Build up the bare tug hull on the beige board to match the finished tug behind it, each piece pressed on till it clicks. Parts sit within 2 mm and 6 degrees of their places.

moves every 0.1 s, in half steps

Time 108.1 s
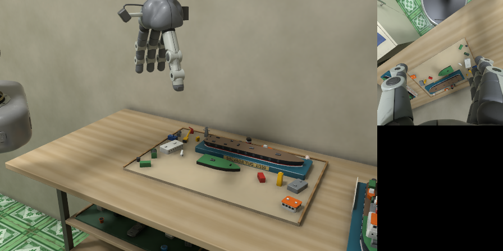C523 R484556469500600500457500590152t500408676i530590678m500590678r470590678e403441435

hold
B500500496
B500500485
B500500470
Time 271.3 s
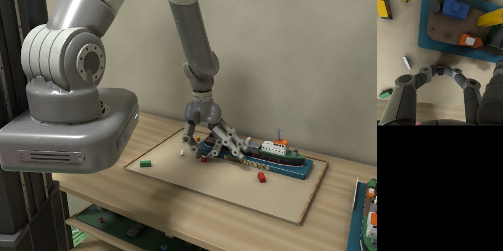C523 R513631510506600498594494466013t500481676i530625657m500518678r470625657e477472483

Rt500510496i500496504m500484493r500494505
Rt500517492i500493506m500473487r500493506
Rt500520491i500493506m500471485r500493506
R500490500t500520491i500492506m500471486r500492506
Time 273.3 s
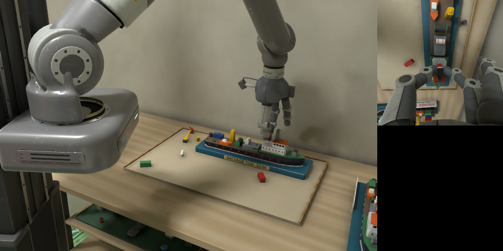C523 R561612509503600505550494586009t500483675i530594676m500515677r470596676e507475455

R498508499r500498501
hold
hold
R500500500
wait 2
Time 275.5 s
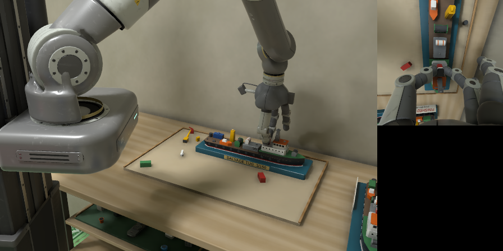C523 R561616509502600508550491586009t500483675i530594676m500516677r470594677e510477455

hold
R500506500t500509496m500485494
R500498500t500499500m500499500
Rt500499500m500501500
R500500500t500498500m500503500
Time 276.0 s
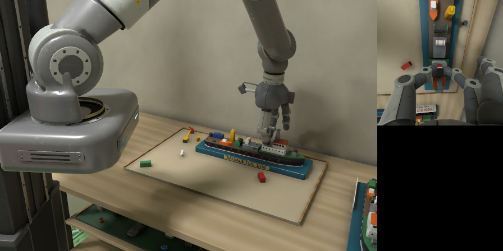C523 R561615510502600508550492586013t500481675i530594676m500517677r470594677e510477454

R500498500t500498500m500503500
R500494500
R500476500
R499454497500504500500
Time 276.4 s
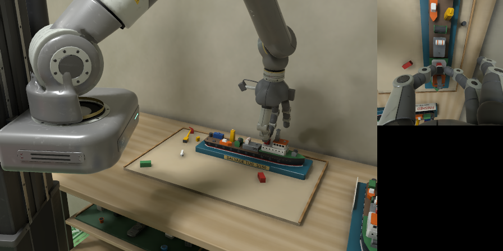C523 R561611510502600508550492586017t500479675i530594676m500519677r470594677e509475454

R496438488500526500500t500498500i500513494m500501500r500513493
R490436479499554502500i500517491m500502500r500519490
R486454471498578503500t500497501i500517490r500523486
R486478464496596502500i500516489m500502501r500516489
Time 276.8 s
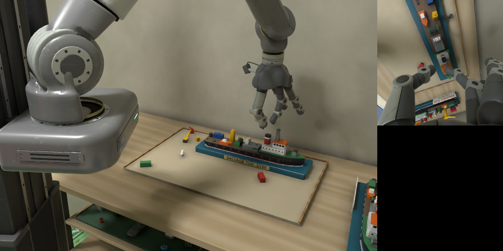C523 R559600504505600506584493553021t500477675i530611668m500521677r470615665e500466453

R485496461496604502500i500514489r500507494
R485502461498604503500t500499500i500511491r500505496
R485506461499604504500i500507495r500505496
R483512460499604504500r500504496
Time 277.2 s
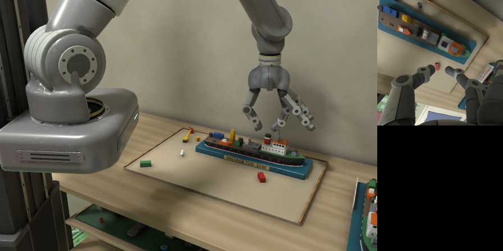C523 R556600496505600501599495485023t500476676i530623658m500522678r470618663e492463457

R483520460499602504500r500505496
R485526461501602503500r500505496e486506532
R486536459501602503500
R487546462501598503500
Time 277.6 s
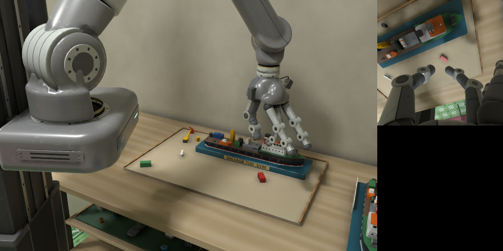C523 R552608486501600499549499413023t500476676i530624657m500522678r470624658e489464464

R489556466502582501500r500501499
R491560474502562501500
R494554484502540501500
R498544492501520498500
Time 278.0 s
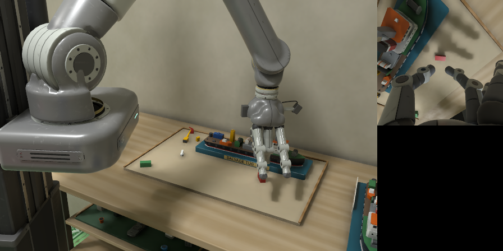C523 R551620482500600500509500400023t500476676i530624657m500522678r470623659e493470469

R498532496501508498500
R497520498
R498510499500500500500
R500504500
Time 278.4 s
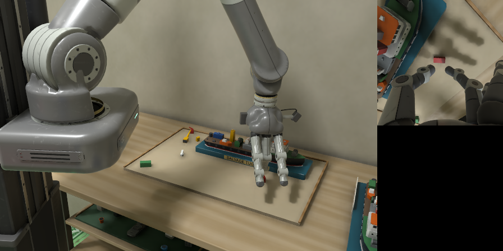C523 R551624481500600500507500400023t500476676i530624657m500522678r470623659e495473470

hold
hold
R512508501
R520518499
R517526500500502500500
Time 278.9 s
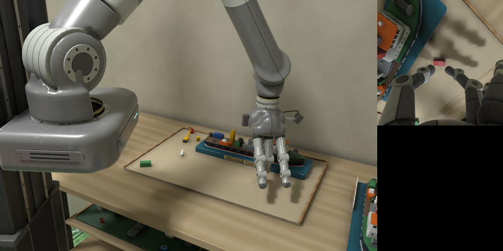C523 R553626481500600500507500400023t500476676i530624657m500522678r470623659e498476470

R507526500
R500518500
R500508500
hold
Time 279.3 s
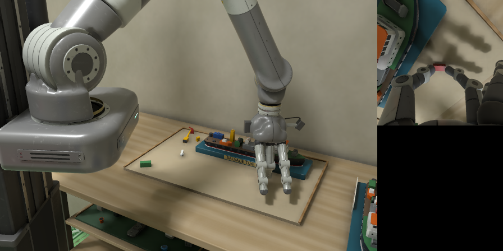C523 R554630481500600500506500400023t500476676i530624657m500522678r470623659e500479471

hold
Rt500504500m500495500
hold
Rt500504500m500494500
Rt500505500m500499499
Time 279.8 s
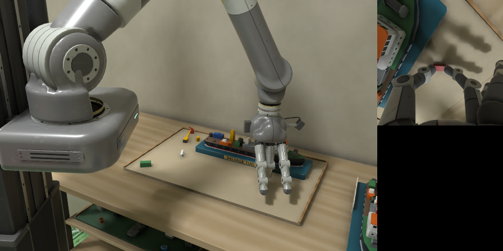C523 R554630481500600500506500400019t500478676i530624657m500520679r470623659e500478471

Rt500505500
Rt500506500
Rt500507499
Rt500507499
Rt500507499m500499500
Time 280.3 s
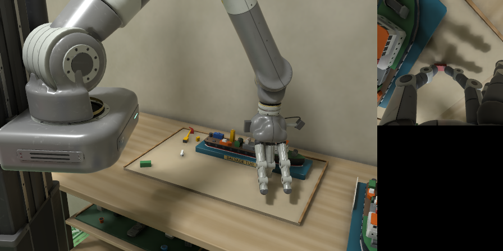C523 R554630482500600500506500400014t500483676i530624657m500520678r470623659e500478471

Rt500506499
Rt500505500
Rt500505500
Rt500503499m500495499r500501499
Rt500508496i500495505m500485495r500498501
Rt500514493i500493506m500476490r500495504
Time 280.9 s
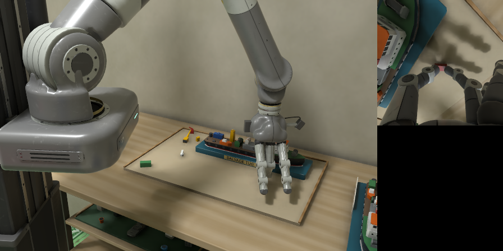C523 R554630481500600500506500400010t500487676i530624658m500520678r470622660e500478471

Rt500516492i500493506m500473488r500492506
R498500499i500492506m500474488r500493505
R498482499i500492506r500495503
R498456506500496500500i500492506r500499501
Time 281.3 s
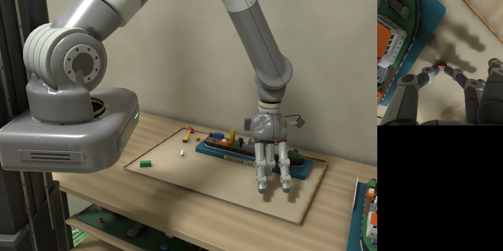C523 R554627481500600500506500400010t500486676i530613666m500520678r470606672e499477471

R487428530500486500500i500492505r500501499
R470414555500472500500i500492505
R459424579497458501500
R451444595497450501500i500493504r500503498
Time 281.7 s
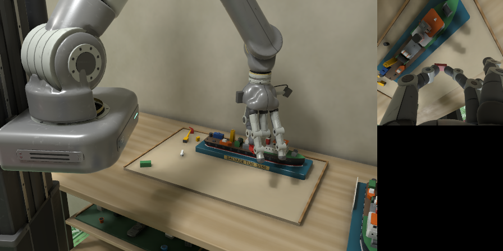C523 R547610495501600500531500405010t500486676i530605672m500520678r470603673e487467470

R448464607499444502500
R445476610499442502500
R444488609500442500500i500496502
R445500607500444500500
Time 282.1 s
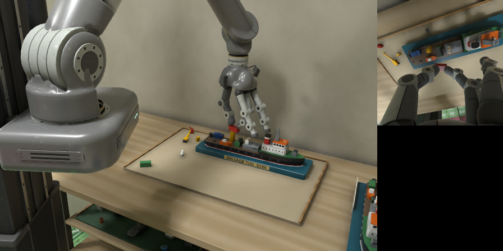C523 R536606516501600500565499424010t500486676i530600674m500520678r470604673e479467475

R453510596500452500500
R461520575502460501500
R474528550502472501500i500498501
R487530527502486501500
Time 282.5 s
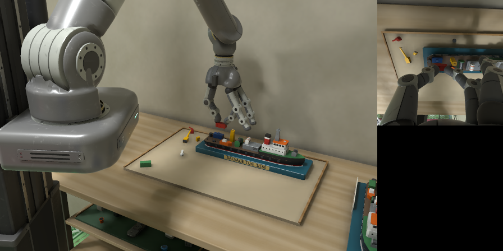C523 R527610533500600499585499448010t500486676i530598675m500520678r470604673e478472482

R495526511502494501500
R499520502
R501510498
R501504498
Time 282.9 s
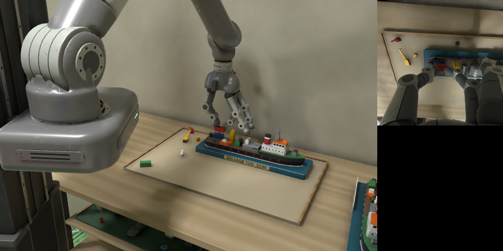C523 R527614535500600500587500450010t500486676i530597676m500520678r470604673e480475484

hold
hold
hold
R494502501
R492506502
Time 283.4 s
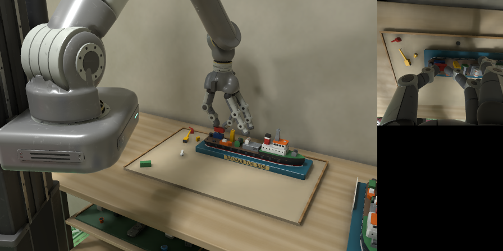C523 R526615535500600500587500450010t500486676i530597676m500520678r470604673e480475484

R494510501
R499510502
R500510500
R500512500
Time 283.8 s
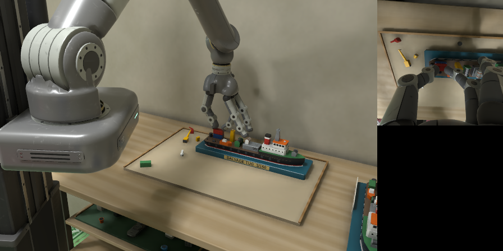C523 R525617536500600500587500450010t500486676i530597676m500520678r470604673e480476485

R501514498
R501518498
hold
hold
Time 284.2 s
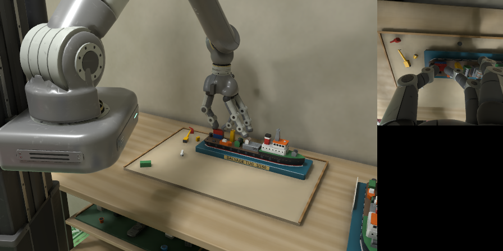C523 R526617535500600500586500450011t500486676i530597676m500520678r470604673e480476485

R498506499r500505497
R498498499t500510495i500507496m500480492r500509494
Rt500499498i500519488m500492497
R500496500t500491500i500521487m500501500r500513490
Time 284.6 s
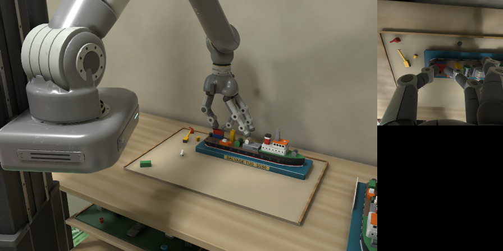C523 R526617535500600500587500450011t500486676i530603673m500520678r470611668e480476485

Rt500490500i500518488m500502500r500509493
R500492500t500490501i500513490
R504480501502498501500t500495500r500505496
R514470500503494499500r500505496
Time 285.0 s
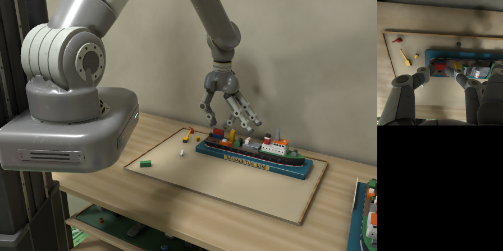C523 R526614536500600501587500451022t500476676i530623658m500521678r470619662e480475484

R549480502505480496500i500502498r500505496
R580502506509468494500r500505495
R579530507509472497500
R557546505507480497500
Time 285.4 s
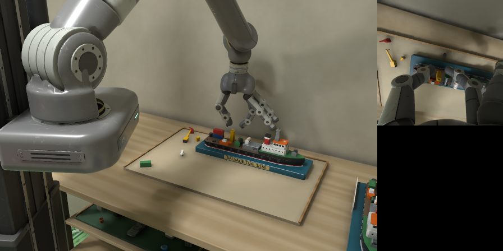C523 R541616537502600506595500469022t500476675i530624657m500522678r470624658e488478481

R531546504504486498500
R513540502
R506528499503498499500
R503518499
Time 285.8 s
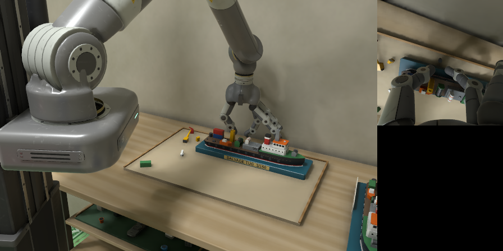C523 R545624537502600508597500474022t500476675i530625657m500522678r470625657e494484482

hold
R500504500
hold
hold
hold
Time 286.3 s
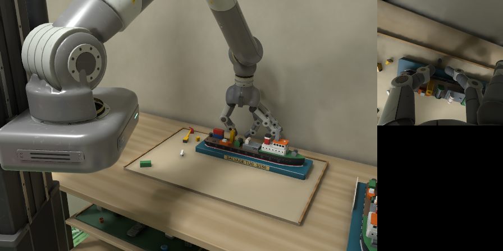C523 R545625537502600508597500474022t500476675i530625657m500522678r470625657e495485482

R502510511
R507522519
R506532516
R503536507
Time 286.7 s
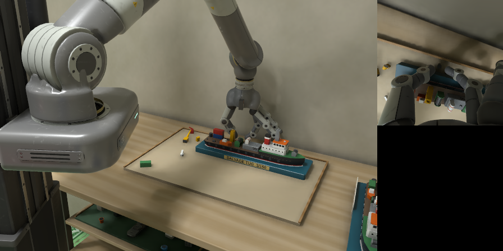C523 R546628540502600508597500474022t500476675i530625657m500522678r470625657e496490485

R500524500
R500510500
hold
hold
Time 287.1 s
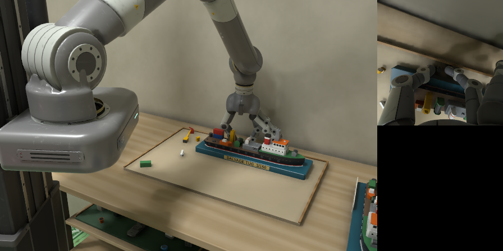C523 R546633540502600508597500474022t500476675i530625657m500522678r470625657e497492486

Rt500500501
hold
Rt500503500m500496500
Rt500505500m500495500
Rt500505500
Rt500505500m500495500
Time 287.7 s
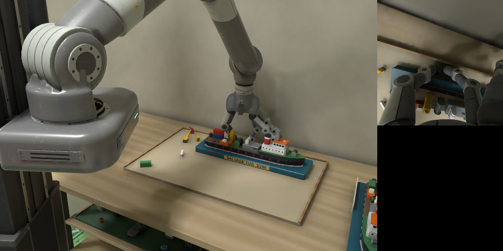C523 R546633541502600508597500474015t500479676i530625657m500518678r470625657e497492486

Rt500505500m500495500
Rt500505500m500495500
Rt500505500m500495500
Rt500503499m500496498r500499501
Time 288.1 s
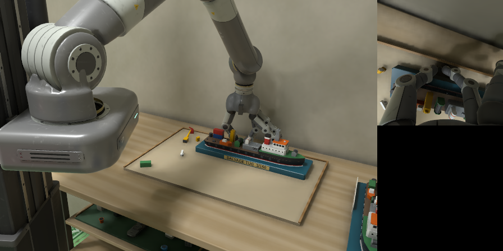C523 R546632541502600508597500474009t500482676i530625657m500514679r470625657e497492486

R501502498t500506497i500495504m500489495r500496504
Rt500510495i500493506m500483492r500493506
R501498498t500511495i500493506r500493506
R500480500t500512495i500492506m500483493r500492506
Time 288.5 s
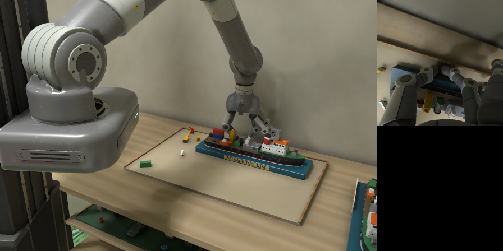C523 R546632540502600508597500474006t500483675i530618662m500512677r470618662e497492485

R496456499i500492506r500492506
R483424496i500492506r500492506
R465408491500504500500i500492505m500484493r500492505
R435422483500524500500i500492505r500492505
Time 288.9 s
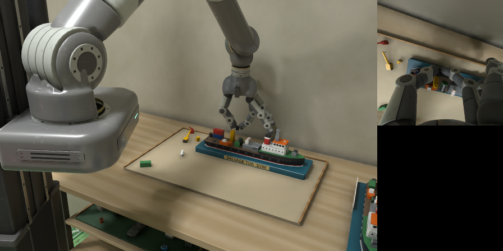C523 R540615539503600509595500470005t500484675i530608669m500512678r470609669e491480481

R407450474500550500500i500492505r500492505
R400476474499572502500i500492505r500492505
R409494478499584502500i500493504r500492504
R433514481497574501500i500496502
